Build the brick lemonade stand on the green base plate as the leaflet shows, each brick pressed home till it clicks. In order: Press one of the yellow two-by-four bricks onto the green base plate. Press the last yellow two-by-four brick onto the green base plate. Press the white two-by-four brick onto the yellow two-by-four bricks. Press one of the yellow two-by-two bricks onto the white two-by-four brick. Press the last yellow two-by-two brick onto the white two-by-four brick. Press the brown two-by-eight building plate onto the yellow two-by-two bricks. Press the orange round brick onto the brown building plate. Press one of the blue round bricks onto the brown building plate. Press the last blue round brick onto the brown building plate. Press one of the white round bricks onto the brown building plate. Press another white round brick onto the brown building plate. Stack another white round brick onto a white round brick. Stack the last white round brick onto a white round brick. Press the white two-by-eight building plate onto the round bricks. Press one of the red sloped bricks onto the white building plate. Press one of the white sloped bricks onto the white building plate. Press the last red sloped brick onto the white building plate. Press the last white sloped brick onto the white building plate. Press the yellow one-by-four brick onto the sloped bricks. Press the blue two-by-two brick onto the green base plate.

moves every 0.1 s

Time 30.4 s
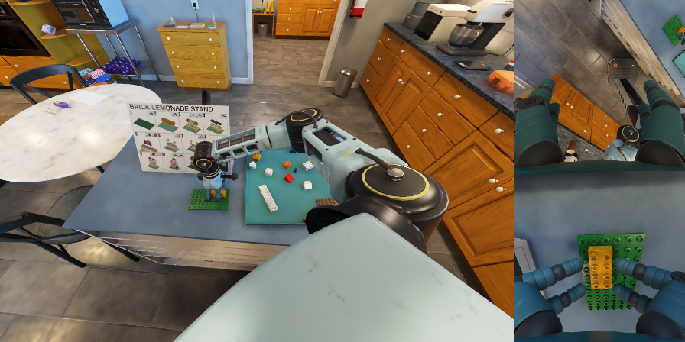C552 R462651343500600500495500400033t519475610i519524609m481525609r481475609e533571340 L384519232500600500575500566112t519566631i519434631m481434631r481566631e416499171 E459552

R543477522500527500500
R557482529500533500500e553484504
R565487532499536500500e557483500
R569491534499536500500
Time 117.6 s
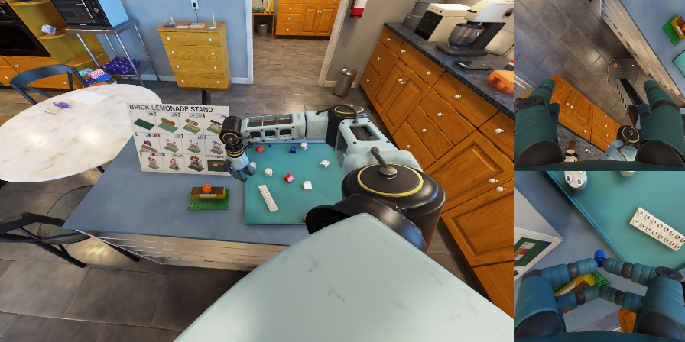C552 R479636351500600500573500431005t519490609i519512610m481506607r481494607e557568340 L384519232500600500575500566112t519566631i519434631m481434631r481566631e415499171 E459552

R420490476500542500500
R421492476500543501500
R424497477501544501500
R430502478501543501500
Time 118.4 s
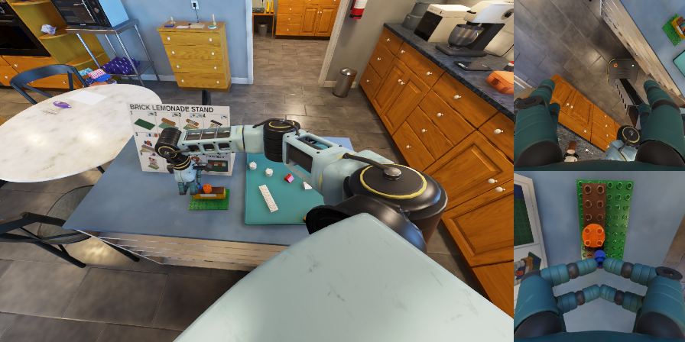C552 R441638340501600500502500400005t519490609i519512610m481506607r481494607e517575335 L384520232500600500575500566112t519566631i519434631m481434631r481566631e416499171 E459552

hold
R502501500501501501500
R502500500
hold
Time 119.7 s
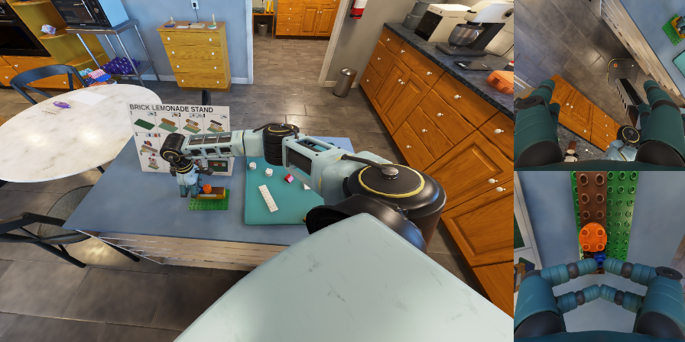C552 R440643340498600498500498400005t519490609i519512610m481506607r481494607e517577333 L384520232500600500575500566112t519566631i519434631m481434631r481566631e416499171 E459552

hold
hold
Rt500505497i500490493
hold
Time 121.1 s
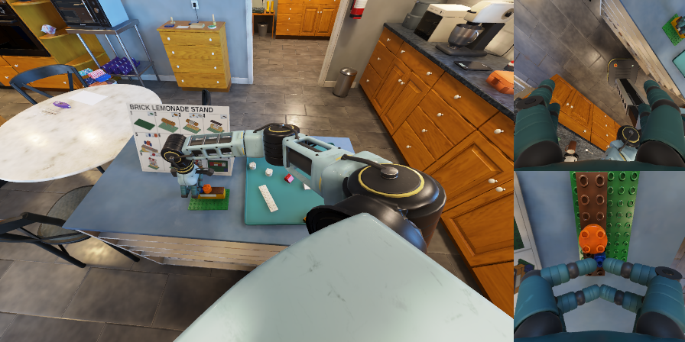C552 R441644340498600498500498400005t519490609i519511610m481506607r481494607e517577333 L384520232500600500575500566112t519566631i519434631m481434631r481566631e416499171 E459552

R501503499
R501504499
R501506500
R501507500
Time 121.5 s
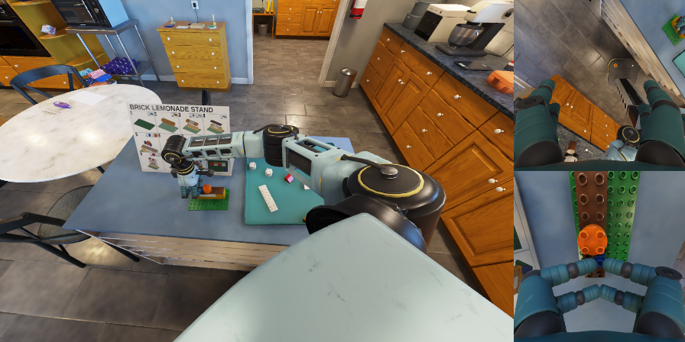C552 R440645340498600498500498400005t519490609i519511610m481506607r481494607e517578333 L384520232500600500575500566112t519566631i519434631m481434631r481566631e415499171 E459552

R501508500
hold
hold
hold
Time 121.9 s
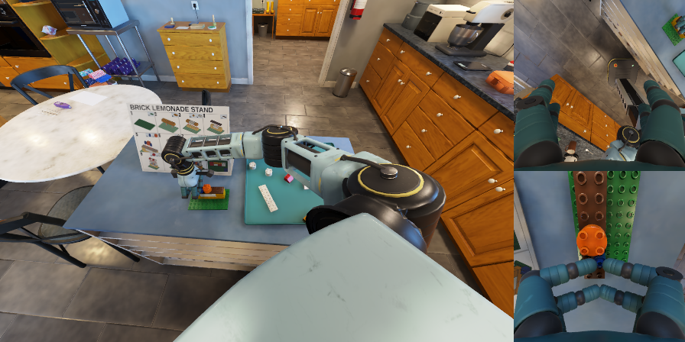C552 R440646341499600499500499400005t519490609i519511609m481506607r481494607e516578333 L383520232500600500575500566112t519566631i519434631m481434631r481566631e415499172 E459552

R502503500500499500500t500504498i500493495m500496497r500504497
R502500500t500501499i500497498m500499499r500501499
R502499500t500499500i500501500m500501500r500499500
R502497500t500496500i500503500m500503500r500497500
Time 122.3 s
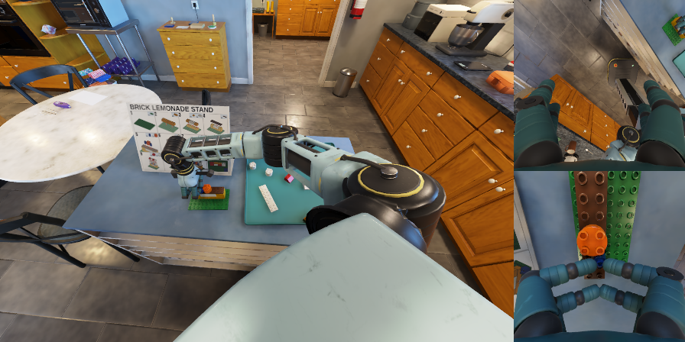C552 R441645340499600499501499400006t519490608i519512608m481507607r481493607e517578333 L384520232500600500575500566112t519566631i519434631m481434631r481566631e416499171 E459552

R502495500t500494500i500506500m500505500r500495500
R501493500t500494501i500508501m500508501r500491501
R501489499501500500500i500503500m500508501
R501485499501500499500m500506501r500494501
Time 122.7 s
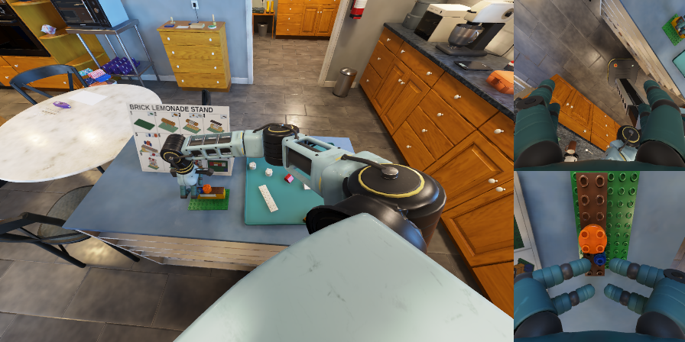C552 R441643340499600499501499400018t519483609i519518609m481514608r481486608e517577333 L384520232500600500575500566112t519566631i519434631m481434631r481566631e416499171 E459552

R501479499i500499500
R501475500501500499500r500498501
R501474500
R501477500
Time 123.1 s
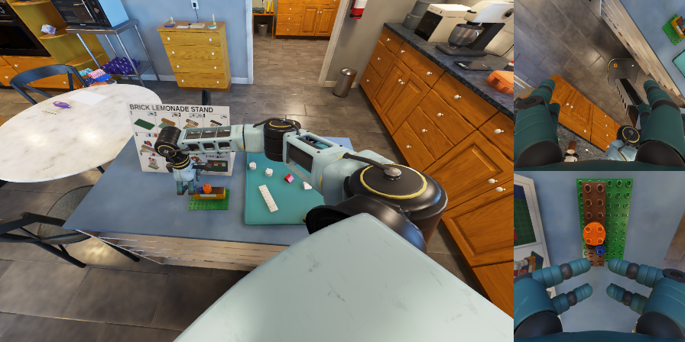C552 R441635340500600500501500400018t519483609i519517609m481516609r481483609e517574335 L384520232500600500575500566112t519566631i519434631m481434631r481566631e416499171 E459552

R502485499
hold
hold
R501499500
hold
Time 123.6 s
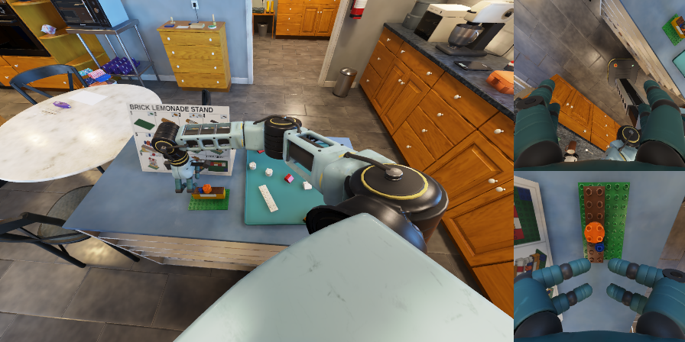C552 R441633340500600500501500400018t519483609i519517609m481517609r481483609e517573335 L384520232500600500575500566112t519566631i519434631m481434631r481566631e416499171 E459552

hold
B500499505
B500496519
B499492537
B499489549
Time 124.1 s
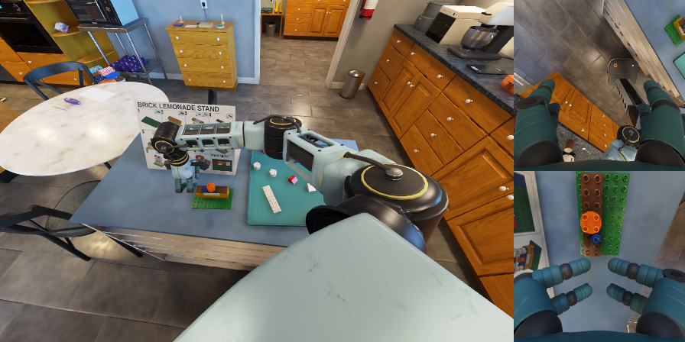C552 R441633340500600500501500400018t519483609i519517609m481517609r481483609e518573335 L384520232500600500575500566112t519566631i519434631m481434631r481566631e416499171 E459552

B499489550
B500491540
B500495522
hold
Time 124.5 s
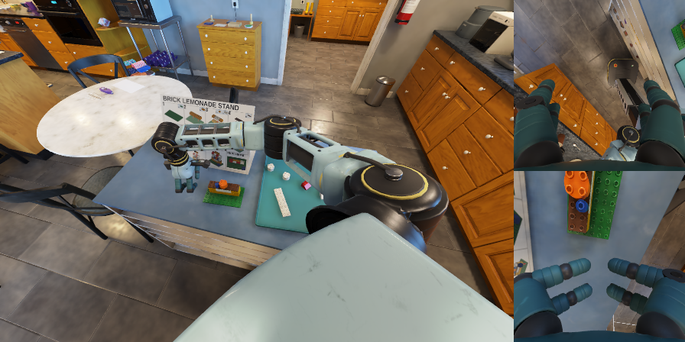C552 R440633340500600500501500400018t519483609i519517609m481517609r481483609e516573335 L384520232500600500575500566112t519566631i519434631m481434631r481566631e415499171 E459552

hold
hold
hold
hold
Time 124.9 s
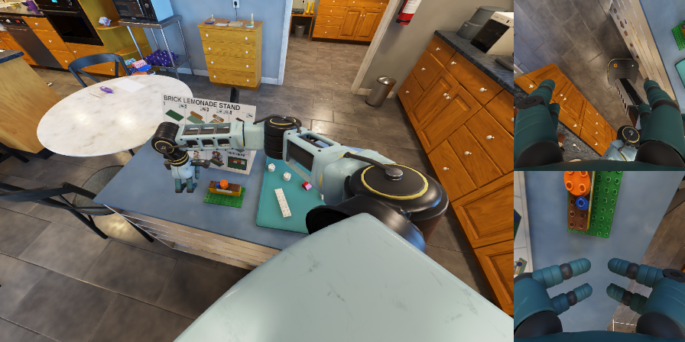C552 R441633340500600500501500400018t519483609i519517609m481517609r481483609e517573335 L384520232500600500575500566112t519566631i519434631m481434631r481566631e416499171 E459552

hold
hold
hold
hold
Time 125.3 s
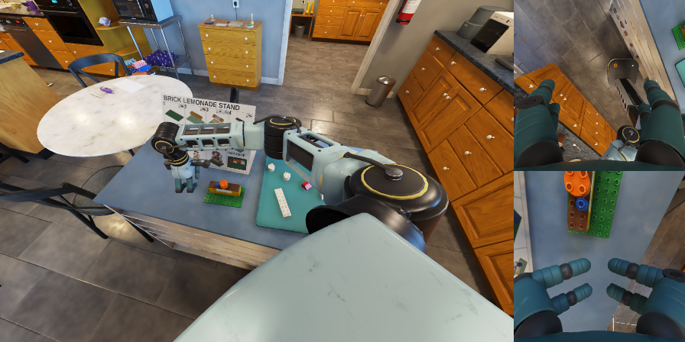C552 R441633340500600500501500400018t519483609i519517609m481517609r481483609e517573335 L384520232500600500575500566112t519566631i519434631m481434631r481566631e416499171 E459552

hold
R514498499500495500500
R529496499500490500500
R549498501500483500500
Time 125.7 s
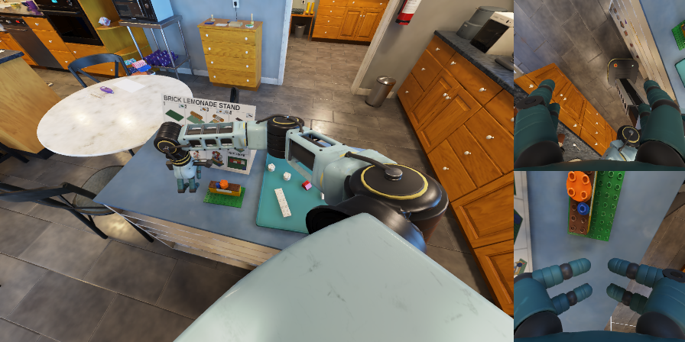C552 R444632340500600500505500400018t519483609i519517609m481517609r481483609e521573337 L384520232500600500575500566112t519566631i519434631m481434631r481566631e416499171 E459552

R564500503500479500500
R575504508499476500500
R580506512499475500500
R582507517499475499500
